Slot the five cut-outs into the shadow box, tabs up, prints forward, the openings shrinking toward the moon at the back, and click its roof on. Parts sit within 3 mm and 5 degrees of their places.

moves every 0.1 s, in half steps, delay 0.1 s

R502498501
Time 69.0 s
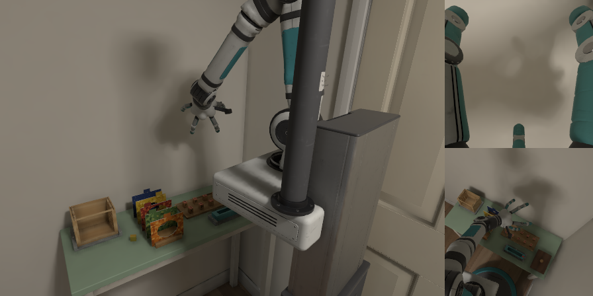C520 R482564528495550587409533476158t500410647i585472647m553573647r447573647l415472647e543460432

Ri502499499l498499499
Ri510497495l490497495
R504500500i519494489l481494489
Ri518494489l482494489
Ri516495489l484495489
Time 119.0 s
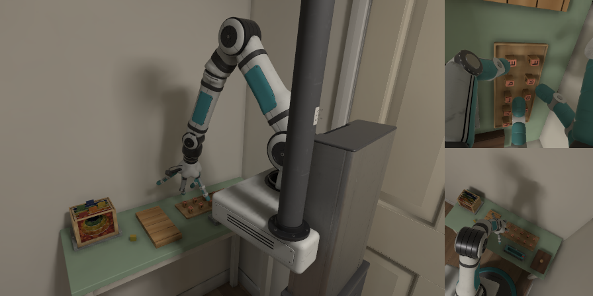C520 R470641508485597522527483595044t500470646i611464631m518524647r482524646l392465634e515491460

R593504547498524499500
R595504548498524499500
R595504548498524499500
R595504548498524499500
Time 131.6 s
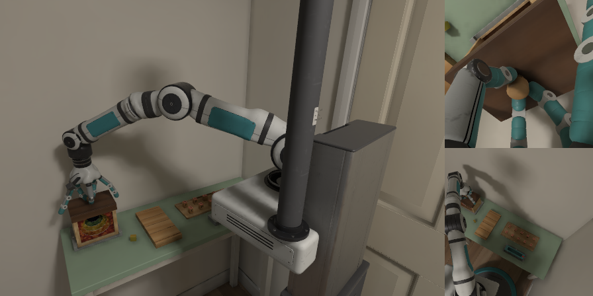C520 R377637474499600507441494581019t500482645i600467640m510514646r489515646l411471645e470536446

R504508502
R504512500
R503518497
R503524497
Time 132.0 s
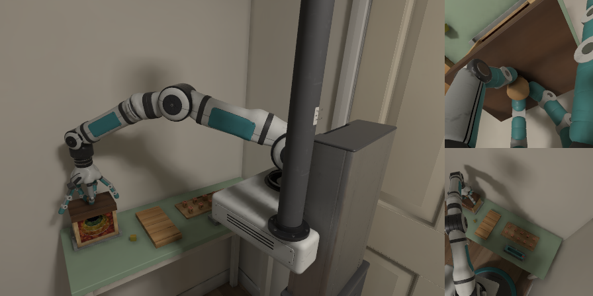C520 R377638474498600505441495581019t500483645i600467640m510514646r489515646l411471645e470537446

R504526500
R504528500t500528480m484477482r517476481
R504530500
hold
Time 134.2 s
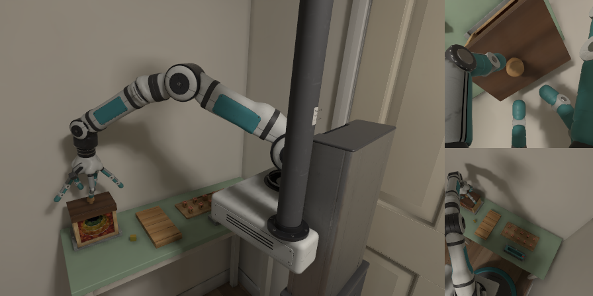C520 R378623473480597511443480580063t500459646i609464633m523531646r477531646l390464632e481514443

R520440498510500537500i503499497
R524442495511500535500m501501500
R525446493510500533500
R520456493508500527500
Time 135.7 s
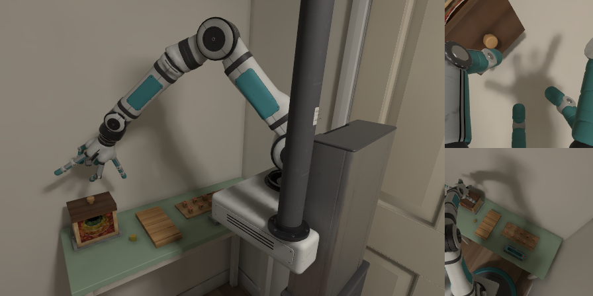C520 R383604472444580520458451576070t500457646i611464631m525535646r475534646l388463630e499494439

done
